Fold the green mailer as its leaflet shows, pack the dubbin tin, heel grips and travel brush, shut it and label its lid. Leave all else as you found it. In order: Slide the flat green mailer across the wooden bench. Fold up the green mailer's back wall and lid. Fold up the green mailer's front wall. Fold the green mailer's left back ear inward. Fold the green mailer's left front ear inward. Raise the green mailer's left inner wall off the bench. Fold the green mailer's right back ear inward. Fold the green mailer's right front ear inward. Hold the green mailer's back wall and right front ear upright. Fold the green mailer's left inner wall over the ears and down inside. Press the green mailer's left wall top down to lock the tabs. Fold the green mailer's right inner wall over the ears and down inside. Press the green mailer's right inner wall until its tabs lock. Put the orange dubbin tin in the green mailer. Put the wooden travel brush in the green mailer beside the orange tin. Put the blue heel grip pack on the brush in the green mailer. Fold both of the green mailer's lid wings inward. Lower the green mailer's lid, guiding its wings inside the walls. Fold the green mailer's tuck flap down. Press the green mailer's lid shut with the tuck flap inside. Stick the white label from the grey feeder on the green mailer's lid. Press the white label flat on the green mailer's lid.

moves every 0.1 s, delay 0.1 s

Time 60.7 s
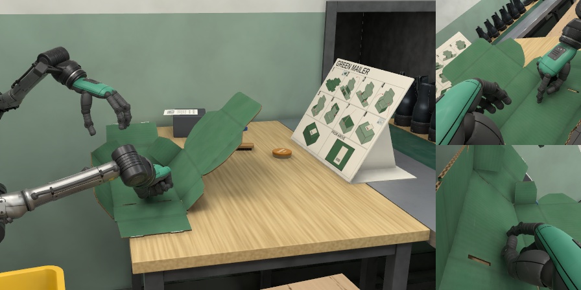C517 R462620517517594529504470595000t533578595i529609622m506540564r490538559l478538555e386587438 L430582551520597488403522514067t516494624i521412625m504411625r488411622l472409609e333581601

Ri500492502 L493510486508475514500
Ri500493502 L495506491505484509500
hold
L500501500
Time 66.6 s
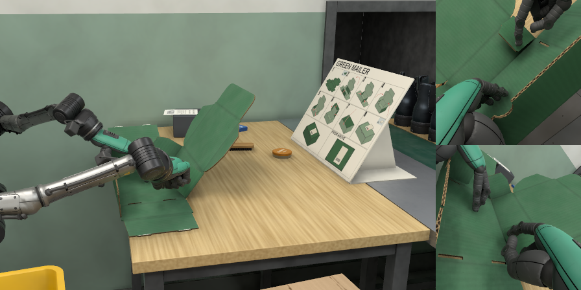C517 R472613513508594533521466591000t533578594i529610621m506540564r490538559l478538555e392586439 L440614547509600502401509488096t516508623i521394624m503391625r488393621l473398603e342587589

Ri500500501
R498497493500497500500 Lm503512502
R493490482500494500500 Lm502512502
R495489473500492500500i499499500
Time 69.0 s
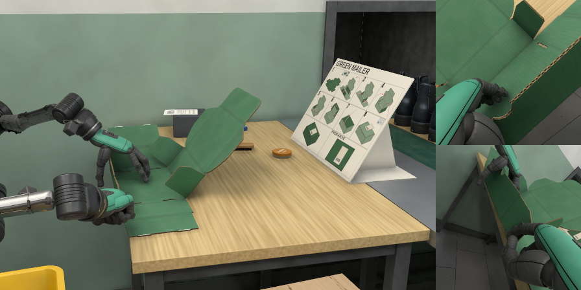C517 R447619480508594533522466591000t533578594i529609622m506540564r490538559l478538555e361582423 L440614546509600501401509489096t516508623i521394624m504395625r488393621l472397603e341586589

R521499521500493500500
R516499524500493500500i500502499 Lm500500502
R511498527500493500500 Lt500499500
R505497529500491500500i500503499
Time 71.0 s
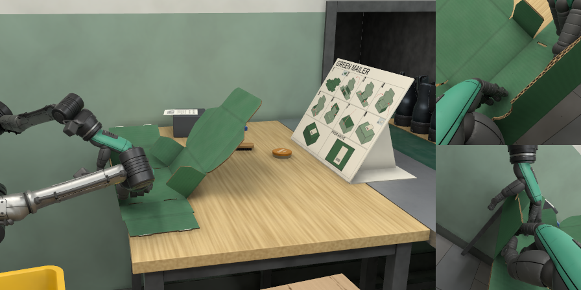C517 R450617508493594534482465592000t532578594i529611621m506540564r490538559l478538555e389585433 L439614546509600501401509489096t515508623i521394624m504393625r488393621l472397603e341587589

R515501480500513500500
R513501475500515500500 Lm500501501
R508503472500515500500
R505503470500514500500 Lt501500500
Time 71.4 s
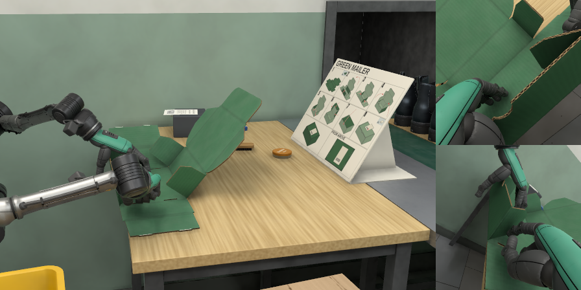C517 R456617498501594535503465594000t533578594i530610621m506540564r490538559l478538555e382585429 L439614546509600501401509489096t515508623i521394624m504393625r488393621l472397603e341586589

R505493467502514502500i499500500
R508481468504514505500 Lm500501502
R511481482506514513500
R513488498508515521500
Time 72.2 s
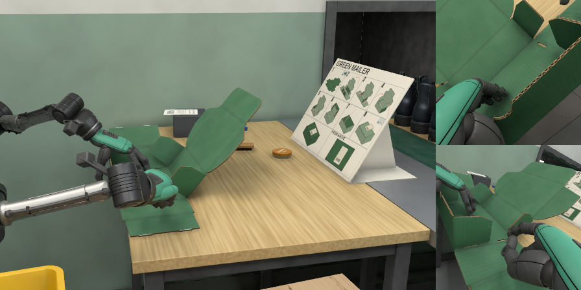C517 R463609490479583552555466577000t533578594i529610621m506540564r490538559l478538555e381585429 L440614546509600501401509489096t516508623i521394624m504394625r488393621l472397603e341586589

R514496511510516529500 Lt499500500
R514496512510516529500
R513496512510516529500
R512496511509516529500 Lt500499500
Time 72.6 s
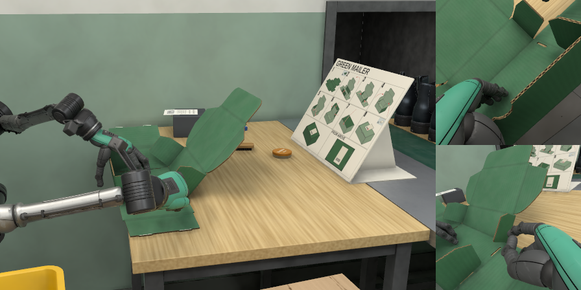C517 R468606495462561570581486556000t533578594i529610621m506540564r490538559l478538555e385586434 L440614546509600501401509489096t515509623i521394624m504393625r488393621l472397603e341586589

R512497511509515529500
R512497512510515528500
R511497512510516529500
R510497511509515527500
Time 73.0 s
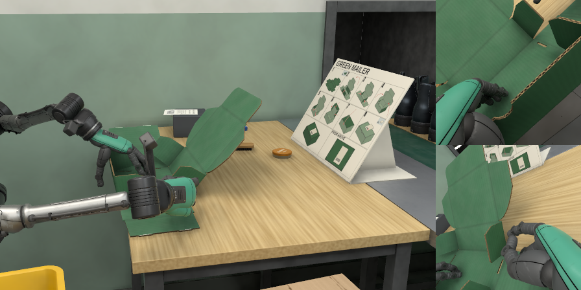C517 R472603501460533586592516536000t533578594i529610621m506540564r490538559l478538555e387587438 L440614546509600501401509489096t515508623i521394624m504393625r488393621l472397603e341586589

R507498507505510517500
hold
hold
hold
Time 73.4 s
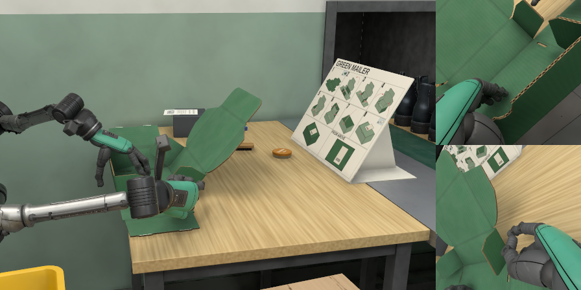C517 R474602503465520592590533527000t533578594i529610621m506540564r490538559l478538555e386588441 L440614546509600501401509489096t515508623i521394624m504393625r488393621l472397603e341586589

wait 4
Lm500502501
Lt501500501
hold
Lt501500500
hold
Lt500499500
hold
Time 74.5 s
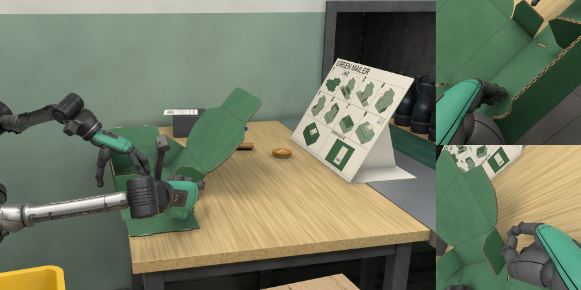C517 R474602503465520592590533527000t533578594i529610621m506540564r490538559l478538555e386588441 L440614546509600501401509489096t516508623i521394624m504394625r488393621l472397603e341586589

hold
hold
hold
Lt499500500
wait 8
Lm500503501
hold
Lt501500500
hold
hold
hold
Lt500499500
Lt499500500
hold
hold
hold
hold
hold
hold
Lt501499500
hold
hold
hold
hold
hold
Lt500499501
hold
hold
Lt499500500
Lm500503502
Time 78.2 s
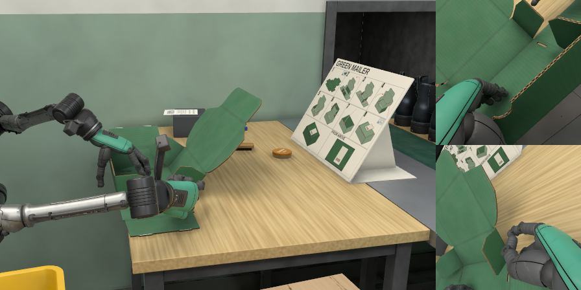C517 R474602503465520592590533527000t533578594i529610621m506540564r490538559l478538555e386588441 L440614546509600501401509489096t515507624i521394624m504394625r488393621l472397603e341586589

hold
hold
L499507501
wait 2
Lt500500499
hold
Lt501501500
Lt501500501
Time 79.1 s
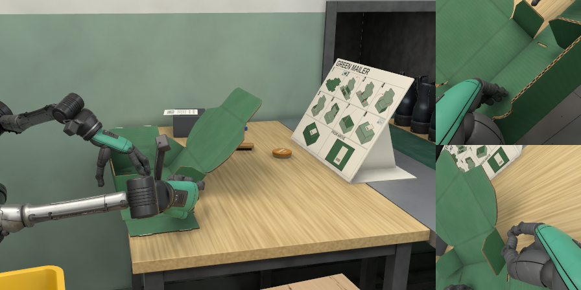C517 R474602503465520592590533527000t533578594i529610621m506540564r490538559l478538555e386588441 L440614546509600501401509489096t516508623i521394624m504394626r488393621l472397603e341586589

Lm499502501
hold
Lt500500499
Lt500500499
Lm500502501
hold
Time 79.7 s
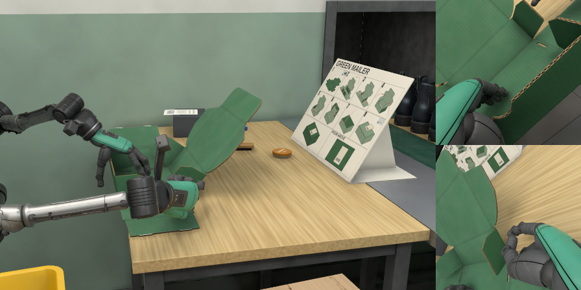C517 R474602503465520592590533527000t533578594i529610621m506540564r490538559l478538555e386588441 L440614546509600501401509489096t516508623i521394624m504394625r488393621l472397603e341586589

hold
hold
hold
hold
hold
hold
Lt499500500
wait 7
Lt501500500
hold
hold
hold
hold
hold
Rt500500501
Rt502484516
Rt502468524
Rt504471520 Lt499500500m500501501
Rt504467514
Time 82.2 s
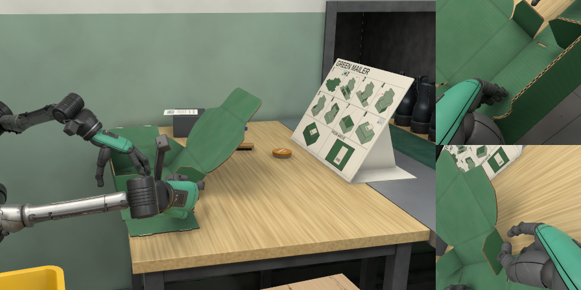C517 R474602503465520592590533527000t534563610i529610621m506540564r490538559l478538555e386588441 L440614546509600501401509489096t516508623i521394624m504394625r488393621l472397603e341586589

Rt505454509
Rt504453504
Rt503453495
Rt501458487
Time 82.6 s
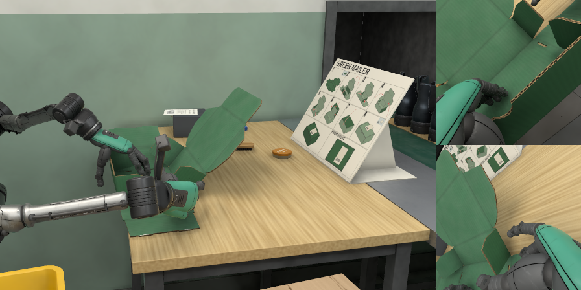C517 R474602503465520592590533527049t540511626i529610621m506540564r490538559l478538555e386588441 L440614546509600501401509489096t515508623i521394624m504394625r488393621l472397603e341586589

Rt500471488
hold
hold
Ri494496502
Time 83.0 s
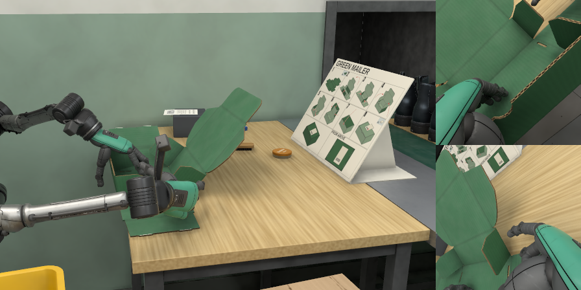C517 R474602503465520592590533527089t541471614i529610621m506540564r490538559l478538555e386588441 L440614546509600501401509489096t515508623i521394624m504394625r488393621l472397603e342586589

Ri495515493 Lt501500500
hold
Ri500515491
Ri500508495
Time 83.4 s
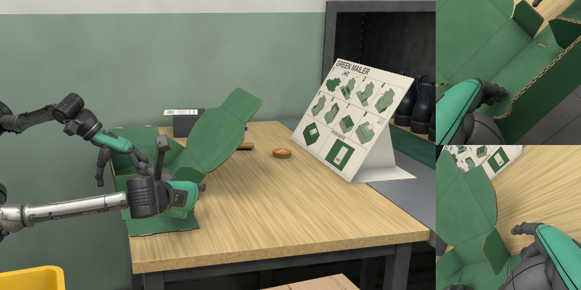C517 R474602503465520592590533527096t541470613i524621616m506540564r490538559l478538555e386588441 L440614546509600501401509489096t516508623i521394624m504394625r488393621l472397603e342586589

hold
hold
hold
Lt499500500
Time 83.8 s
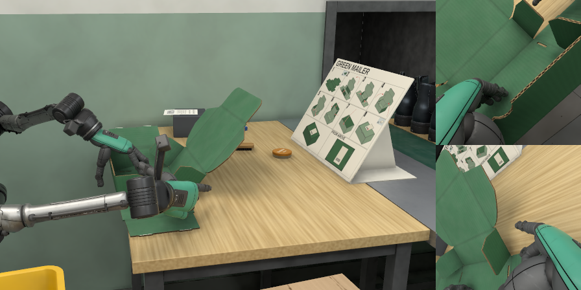C517 R474602503465520592590533527096t541470613i524630611m506540564r490538559l478538555e386588441 L440614546509600501401509489096t515508623i521394624m504394625r488393621l472397603e342586589

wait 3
R501501504500500501500
R504504521499498505500
R506507538498496508500
R503506542498497507500
R497504535
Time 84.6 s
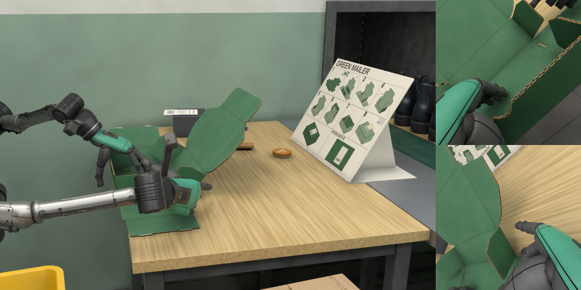C517 R476604513461518590587540530096t541470613i524630611m506540564r490538559l478538555e391588446 L440614546509600501401509489096t515508623i521394624m504393625r488393621l472397603e341586589

R490501522500500497500
R486500512502500492500e484504500
R484500504504500489500e480503491
R482500500505500487500i501500500e477503491 Lt501500500
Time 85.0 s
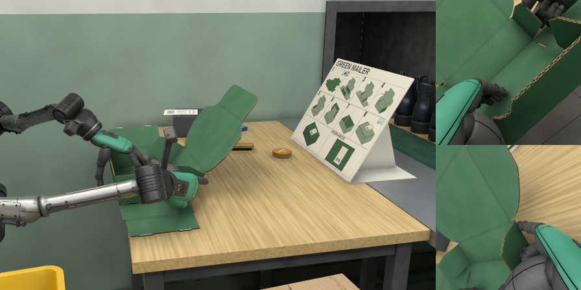C517 R472604521461520590588536530096t541470613i523631610m506540564r490538559l478538555e388589447 L440614546509600501401509489096t515508623i521394624m504394625r488393621l472397603e341586589

R482500497505500487500i502501499
R485500497504500488500i503502498e481501494
R490503499503499492500i504503497e490499492
R494507500i504505495e497499493
